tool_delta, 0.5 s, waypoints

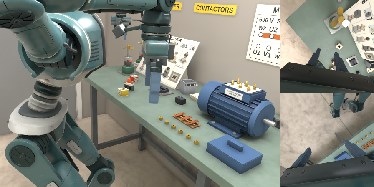R 38 199 557, 0 100 0, -6 0 100, 110. L -108 211 1478, 0 100 0, 97 0 -22, 45. Base. Camera 1264, 2 36 93, 100 -5 0

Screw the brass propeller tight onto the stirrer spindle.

R500500500 L493500502500499499500 B500500500
